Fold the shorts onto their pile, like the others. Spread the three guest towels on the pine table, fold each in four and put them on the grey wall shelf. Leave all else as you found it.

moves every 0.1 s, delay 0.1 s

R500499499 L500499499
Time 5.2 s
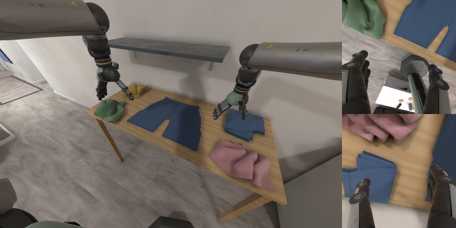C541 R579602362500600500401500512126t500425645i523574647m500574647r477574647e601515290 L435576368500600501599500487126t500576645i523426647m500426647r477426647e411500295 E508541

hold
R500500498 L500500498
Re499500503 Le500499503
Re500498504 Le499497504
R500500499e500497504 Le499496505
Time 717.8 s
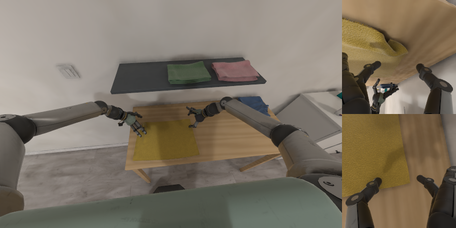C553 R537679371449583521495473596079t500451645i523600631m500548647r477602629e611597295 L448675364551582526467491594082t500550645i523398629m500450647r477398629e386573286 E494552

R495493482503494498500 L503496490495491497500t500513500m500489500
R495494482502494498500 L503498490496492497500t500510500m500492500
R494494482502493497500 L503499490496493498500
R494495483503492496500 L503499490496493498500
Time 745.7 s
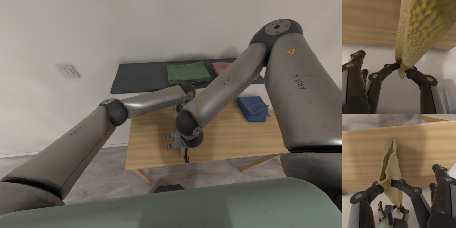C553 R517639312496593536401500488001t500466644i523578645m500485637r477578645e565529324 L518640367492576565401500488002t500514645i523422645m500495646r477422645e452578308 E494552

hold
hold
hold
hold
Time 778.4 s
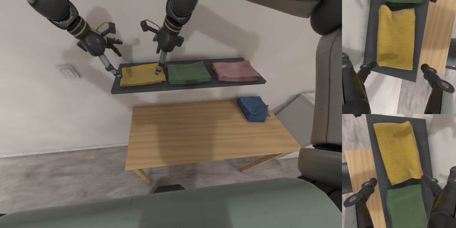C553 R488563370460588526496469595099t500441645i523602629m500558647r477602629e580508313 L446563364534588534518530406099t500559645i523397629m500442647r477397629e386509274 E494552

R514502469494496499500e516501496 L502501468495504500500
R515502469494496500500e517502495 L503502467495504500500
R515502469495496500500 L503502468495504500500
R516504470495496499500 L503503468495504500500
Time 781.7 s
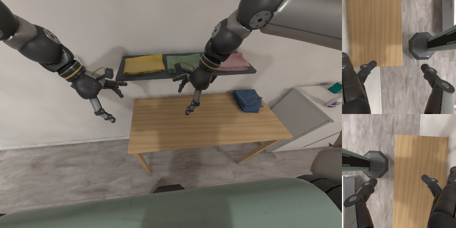C553 R515581329462592497477494597099t500441645i523602629m500558647r477602629e613520302 L451581321538592505501505400099t500559645i523397629m500442647r477397629e372518260 E494552

L501496490
hold
hold
hold
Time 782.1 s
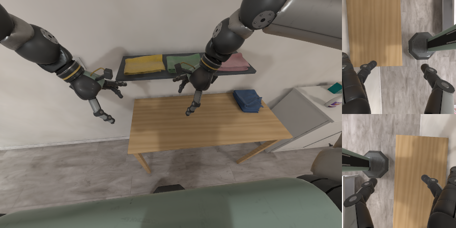C552 R515580328462592497477493597099t500441645i523602629m500558647r477602629e613520304 L451580320538592506501506400099t500559645i523397629m500442647r477397629e372519261 E494552

hold
hold
hold
hold
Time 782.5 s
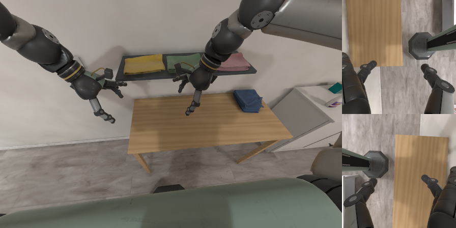C553 R515581328462592497477494597099t500441645i523602629m500558647r477602629e613520303 L451581320538592506501506400099t500559645i523397629m500442647r477397629e372518260 E494552

hold
hold
hold
hold
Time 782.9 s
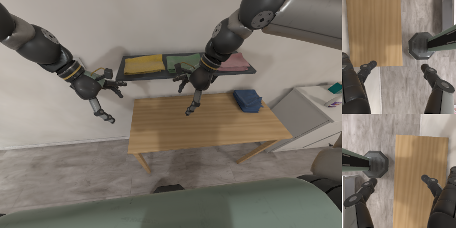C553 R515581328462592497477494597099t500441645i523602629m500558647r477602629e613520303 L450581320538592506501506400099t500559645i523397629m500442647r477397629e372519261 E494552

hold
hold
hold
hold
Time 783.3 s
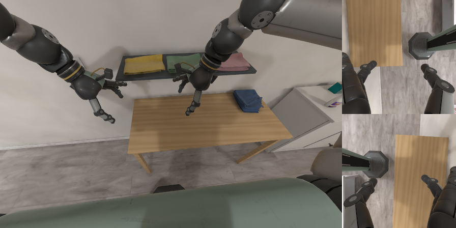C553 R515581328462592497477494597099t500441645i523602629m500558647r477602629e613520303 L450581320538592506501506400099t500559645i523397629m500442647r477397629e372519260 E494552

hold
hold
hold
hold
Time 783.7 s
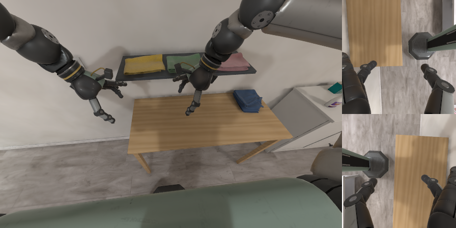C553 R515581328462592497477494597099t500441645i523602629m500558647r477602629e613520303 L450581320538592506501506400099t500559645i523397629m500442647r477397629e372519260 E494552

done
